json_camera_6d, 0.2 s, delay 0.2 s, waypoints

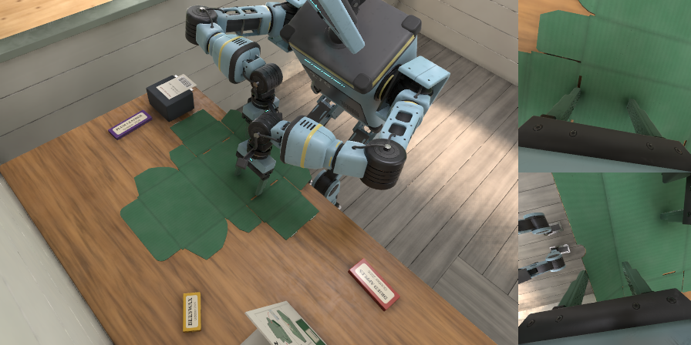R -8 -133 1197, -13 63 77, -72 47 -51, 62. L -33 27 1123, -23 69 68, -68 -62 39, 84. Base. Camera 939, 7 -59 -81
{"right": {"position": [-0.008, -0.133, 1.197], "rotation": [0.684, 0.619, -0.386, -0.717, 0.473, -0.512], "gripper": 0.062}, "left": {"position": [-0.033, 0.027, 1.123], "rotation": [-0.691, 0.373, -0.619, -0.683, -0.615, 0.393], "gripper": 0.084}, "base": [0.000, 0.000, 0.000]}

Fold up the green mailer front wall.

{"right": {"position": [-0.034, -0.134, 1.168], "rotation": [0.680, 0.620, -0.391, -0.719, 0.459, -0.522], "gripper": 0.060}, "left": {"position": [-0.033, 0.038, 1.139], "rotation": [-0.704, 0.388, -0.595, -0.678, -0.617, 0.399], "gripper": 0.084}, "base": [-0.001, 0.000, 0.000]}
